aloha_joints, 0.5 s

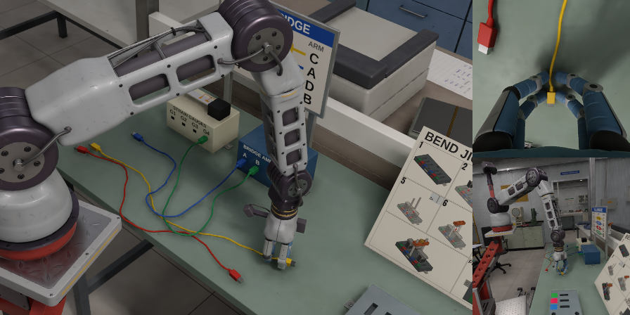R joints 42 67 101 -1 12 -49, 505 -351 15, 0 0 -100, 99 14 0, 8, tips 19 -10 147, 18 14 146, -18 14 147, -18 -15 147. Torso joints 621. Base. Camera -463 -612 1141, 71 28 -64, 42 -91 6
[0.733, 1.176, 1.760, -0.013, 0.201, -0.858, 0.06, 0.019, -0.010, 0.147, 0.018, 0.014, 0.146, -0.018, 0.014, 0.147, -0.018, -0.015, 0.147, 0.621, 0.000, 0.000, 0.000]

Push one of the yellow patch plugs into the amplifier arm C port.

[0.733, 1.177, 1.759, -0.012, 0.201, -0.859, 0.00, 0.019, -0.001, 0.147, 0.018, 0.005, 0.147, -0.018, 0.013, 0.147, -0.018, -0.015, 0.147, 0.621, 0.000, 0.000, -0.001]
